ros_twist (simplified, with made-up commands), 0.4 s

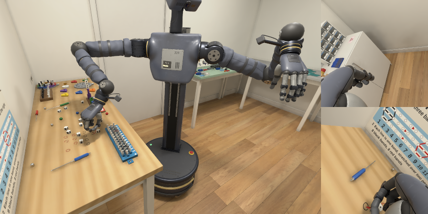R 510 -296 64, 8 -3 -100, 94 -33 8, 0, tips 18 41 107, 20 51 108, 7 44 68, -10 42 60, -22 41 54. L 390 459 320, 0 0 -100, -100 0 0, 96, tips 15 12 123, 21 -106 124, 4 -106 125, -13 -107 122, -28 -104 102. Base. Camera 1032 163 530, -86 -21 -47, -25 97 3

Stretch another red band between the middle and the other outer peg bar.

right_twist: {linear: {x: -0.078, y: 0.138, z: -0.010}, angular: {x: -0.01, y: -0.02, z: 0.20}}
right_gripper: {position: 0.000}
right_thumb: {thumb_x: 0.000, thumb_y: 0.000, thumb_z: 0.000}
right_index: {index_x: 0.000, index_y: 0.000, index_z: 0.000}
right_middle: {middle_x: 0.000, middle_y: 0.000, middle_z: 0.000}
right_ring: {ring_x: 0.000, ring_y: 0.000, ring_z: 0.000}
right_little: {little_x: 0.000, little_y: 0.000, little_z: 0.000}
left_twist: {linear: {x: 0.000, y: 0.000, z: 0.000}, angular: {x: 0.00, y: 0.00, z: 0.00}}
left_gripper: {position: 0.096}
left_thumb: {thumb_x: 0.000, thumb_y: 0.000, thumb_z: 0.000}
left_index: {index_x: 0.000, index_y: 0.000, index_z: 0.000}
left_middle: {middle_x: 0.000, middle_y: 0.000, middle_z: 0.000}
left_ring: {ring_x: 0.000, ring_y: 0.000, ring_z: 0.000}
left_little: {little_x: 0.000, little_y: 0.000, little_z: 0.000}
cmd_vel: {linear: {x: 0.000, y: 0.000}, angular: {z: 0.000}}
